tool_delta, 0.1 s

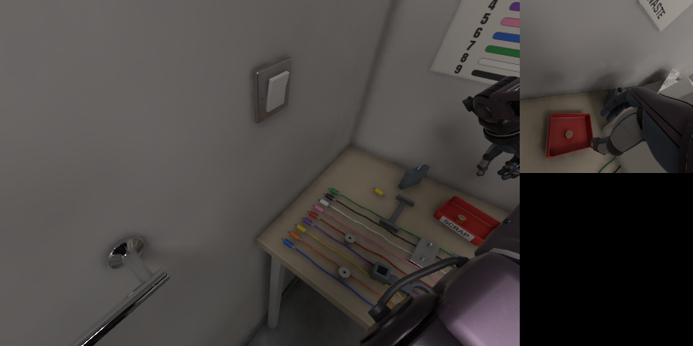R 527 382 410, 0 100 0, 99 0 -11, 34, tips 12 16 105, 20 63 105, 5 63 105, -9 34 55, -18 33 50. Base. Head -33 43. Camera 571, 0 68 73, 100 0 0

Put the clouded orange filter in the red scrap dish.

done
